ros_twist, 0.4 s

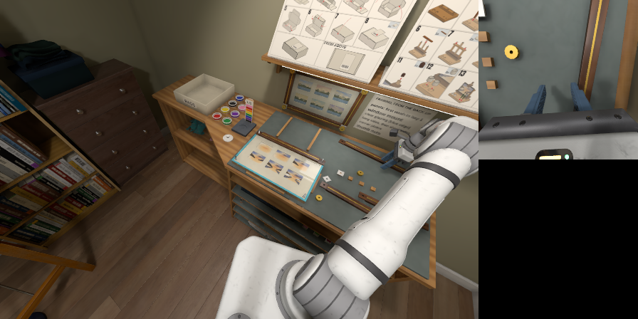R 672 -328 876, 5 17 -98, 97 -23 1, 44. Base. Camera -5 172 1526, 59 19 -78, 30 -95 0

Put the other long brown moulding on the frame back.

twist: {linear: {x: 0.115, y: -0.042, z: -0.014}, angular: {x: 0.16, y: -0.05, z: -0.40}}
gripper: {position: 0.044}
cmd_vel: {linear: {x: 0.000, y: 0.000}, angular: {z: 0.000}}
